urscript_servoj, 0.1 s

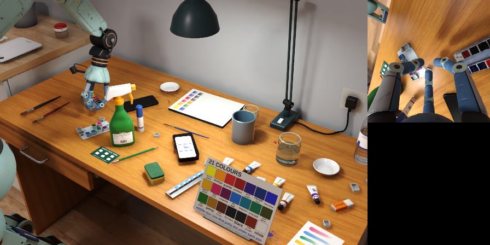R joints 4 47 91 -2 58 -5, 423 -42 807, -41 -1 -91, 91 3 -41, 23, tips 0 -19 147, 17 10 147, -17 10 147. Torso joints 271. Base. Camera -486 -1078 1615, 68 47 -56, 56 -83 -1
servoj([0.0713, 0.8149, 1.5886, -0.0335, 1.0159, -0.0786])
rq_move(213)
set_thumb([0.000, -0.019, 0.147])
set_index([0.017, 0.010, 0.147])
set_middle([-0.017, 0.010, 0.147])
set_torso([0.271])
set_base([0.000, 0.000, 0.0000])

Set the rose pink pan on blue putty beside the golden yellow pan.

servoj([0.1647, 0.8142, 1.6382, 0.0532, 0.9772, 0.0173])
set_thumb([0.000, -0.019, 0.146])
